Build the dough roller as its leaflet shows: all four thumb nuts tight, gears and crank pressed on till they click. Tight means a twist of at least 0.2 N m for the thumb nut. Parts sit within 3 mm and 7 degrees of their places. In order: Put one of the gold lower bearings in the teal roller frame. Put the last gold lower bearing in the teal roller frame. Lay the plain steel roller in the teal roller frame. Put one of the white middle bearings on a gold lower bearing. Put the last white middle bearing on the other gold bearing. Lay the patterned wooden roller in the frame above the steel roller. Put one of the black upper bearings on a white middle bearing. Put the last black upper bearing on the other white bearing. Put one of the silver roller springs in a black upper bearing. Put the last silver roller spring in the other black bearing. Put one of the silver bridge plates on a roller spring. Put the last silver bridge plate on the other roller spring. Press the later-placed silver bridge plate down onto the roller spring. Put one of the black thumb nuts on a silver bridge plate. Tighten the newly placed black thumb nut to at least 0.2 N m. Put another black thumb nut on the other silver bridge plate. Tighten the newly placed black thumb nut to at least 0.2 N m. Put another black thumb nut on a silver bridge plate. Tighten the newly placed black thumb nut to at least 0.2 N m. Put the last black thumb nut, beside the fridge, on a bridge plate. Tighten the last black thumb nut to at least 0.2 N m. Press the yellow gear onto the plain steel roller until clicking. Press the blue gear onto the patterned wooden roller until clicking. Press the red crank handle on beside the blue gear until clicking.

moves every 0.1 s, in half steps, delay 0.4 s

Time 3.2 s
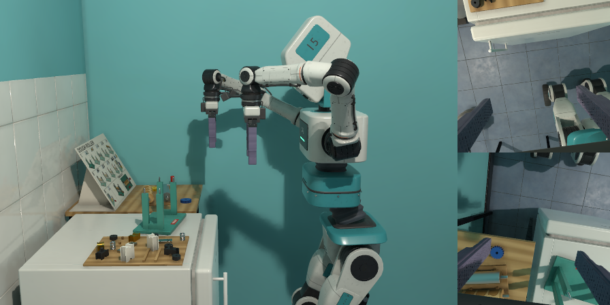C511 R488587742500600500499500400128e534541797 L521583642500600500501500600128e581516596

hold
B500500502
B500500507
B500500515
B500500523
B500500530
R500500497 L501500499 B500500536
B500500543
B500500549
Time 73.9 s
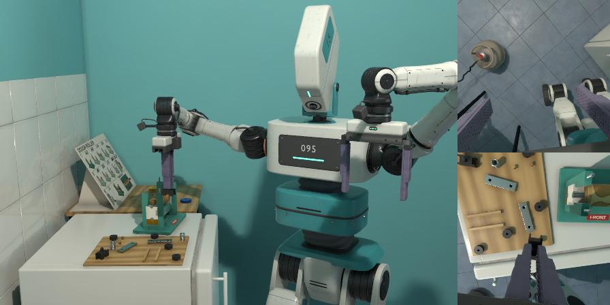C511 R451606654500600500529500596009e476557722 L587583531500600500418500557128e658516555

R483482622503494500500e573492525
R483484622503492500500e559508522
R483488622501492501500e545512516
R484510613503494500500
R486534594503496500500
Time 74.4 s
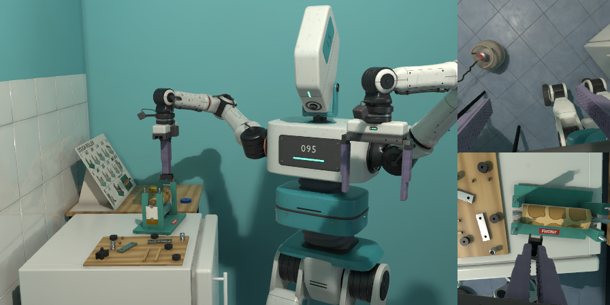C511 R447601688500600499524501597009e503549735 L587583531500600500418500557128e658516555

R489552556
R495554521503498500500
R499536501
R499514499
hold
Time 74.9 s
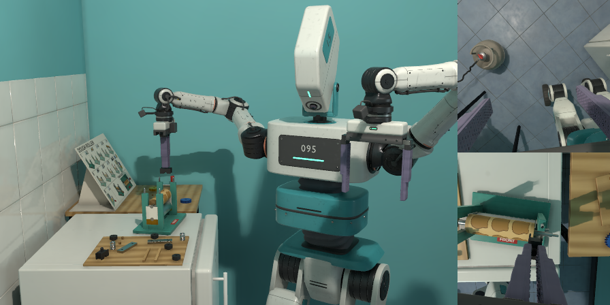C511 R443606714500600499519501598009e513553739 L587583531500600500418500557128e658516555

hold
R501508499
R503518500
R501530501
R500538500e505520506
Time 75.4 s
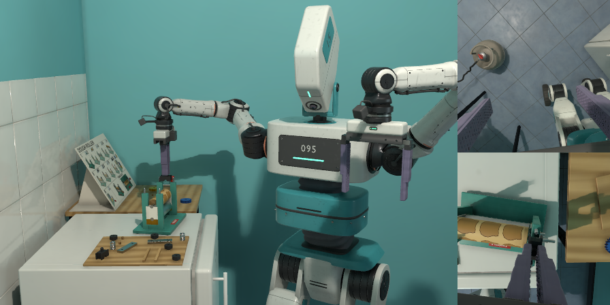C511 R443611715500600500518500598009e513554739 L587583531500600500418500557128e658516555

R500546500
R500546500
R500528500
R500508500
hold
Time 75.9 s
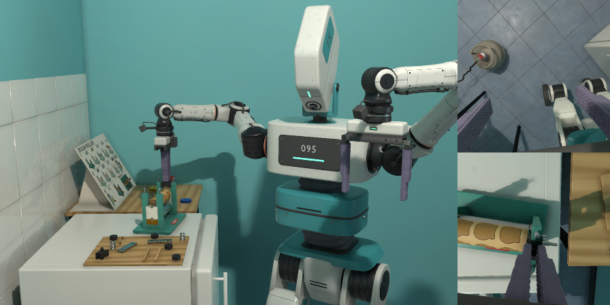C511 R443620715500600500519500598009e513558740 L587583531500600500418500557128e658516555

R500500500
R500500500500500500515
R500500500500500500510
hold
hold
hold
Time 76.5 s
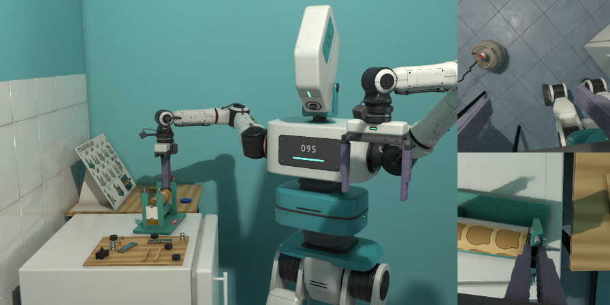C511 R443624715500600500518500598009e514559741 L587583531500600500418500557128e658516555

hold
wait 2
R499472496
R496442490500496500500
R487424468500486500500
R475422441500476500510e448484485
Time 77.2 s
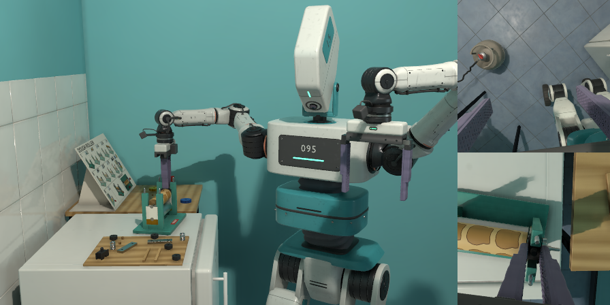C511 R443624715500600500518500598019e514559741 L587583531500600500418500557128e658516555

R465448415500466500500e427496480
R459480397500458500500e420484470
R456502388500454500500e415480461
R456510388500454500500
R455510389500454500500
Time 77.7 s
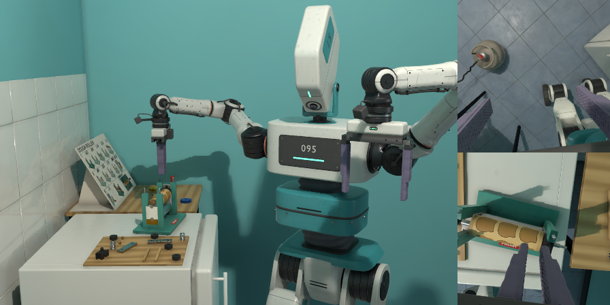C511 R438606702499600500501500600019e503554737 L587583531500600500418500557128e658516555

R455512389499454501500
R455512386499454501500
R455510389499454501500
R455512389499456501500
R456514391499456501500
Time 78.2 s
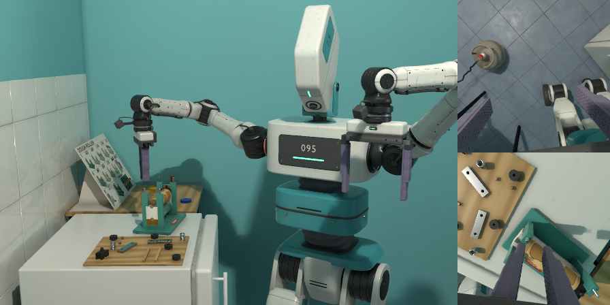C511 R426608671500600500458500591029e478555724 L587583531500600500418500557128e658516555

R463512404500460500500e440562397 Le500502500
R468508418501466501500e461522416
R466504422501468504500e470504424
R464522414500466503500e475502420
R461536408499462501500
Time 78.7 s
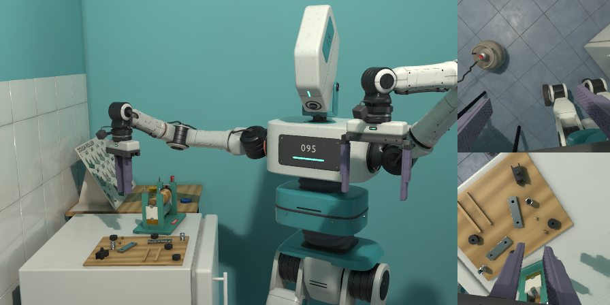C511 R415611642501600500425501566029e455575697 L587583531500600500418500557128e658516555

R469536425499468501500
R479530448500480503500
R488518475500490503500
hold
hold
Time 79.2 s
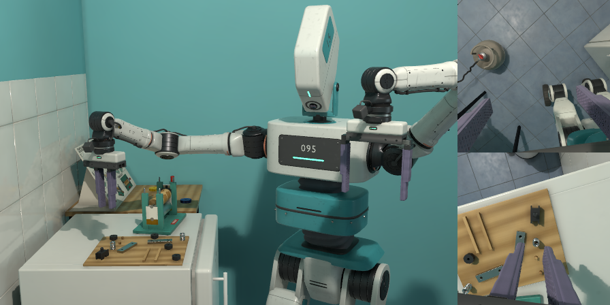C511 R406617619501600500408501538029e449577674 L587583531500600500418500557128e658516555

R500500500
R499504499
R499522496
R497544491499498501500
R498568489499494501500
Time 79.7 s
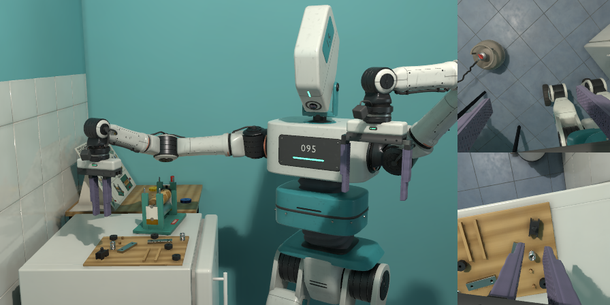C511 R404620616500600500406500534029e449577671 L587583531500600500418500557128e658516555

R498582486499494499500
R499572490
R499550496
R499526499
R500510500
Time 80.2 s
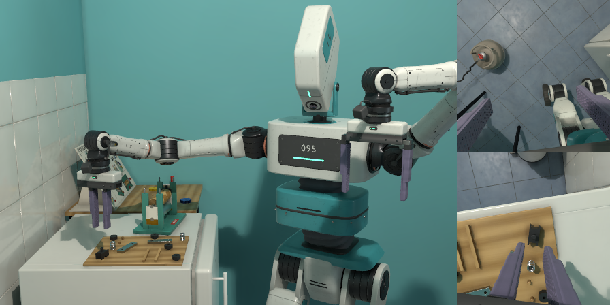C511 R404634614500600500405500531029e449582672 L587583531500600500418500557128e658516555

R500504500
hold
hold
R500522500
R500540500501498501472
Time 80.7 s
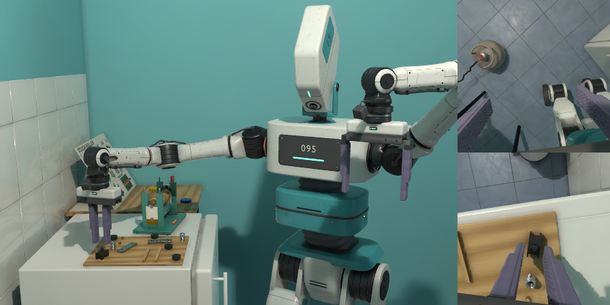C511 R403641613500600499405500531029e449584672 L587583531500600500418500557128e658516555

R497530500
R499510499500500500500
R500500500
hold
hold
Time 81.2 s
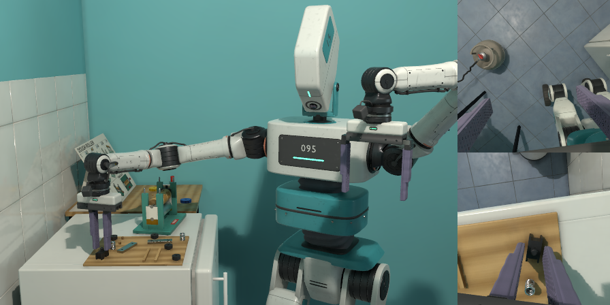C511 R403647613499600500405499530027e450586672 L587583531500600500418500557128e658516555

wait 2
R500470500
R501438501500502500500
R509414516500512500500
R518404535500524500500
R532414561500540500500
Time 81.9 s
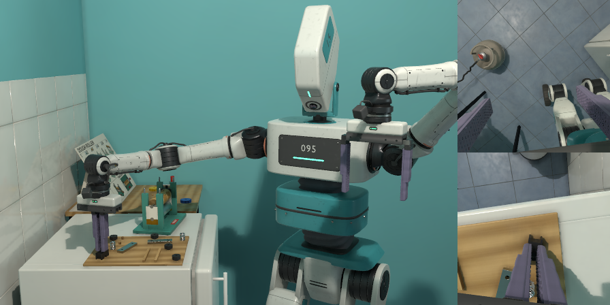C511 R403647613499600500405500530009e450586672 L587583531500600500418500557128e658516555

R546434582500556497500
R553448595500566497500
R556456601500570497500
R556460601500570497500
R556460601500570497500
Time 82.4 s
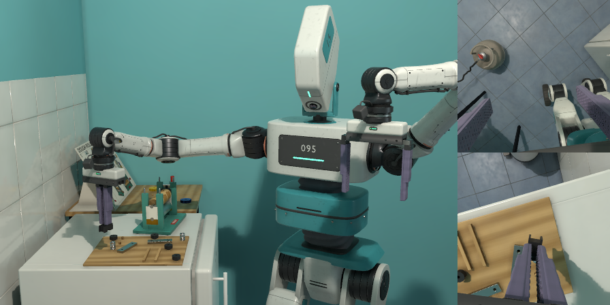C511 R407625621498600499412499548009e450579680 L587583531500600500418500557128e658516555

R556460601500572497500
R556460601499572496500e570462582
R556466598499570496500e583452578
R552480591500564497500e596428569
R533510559501542499500e578432543
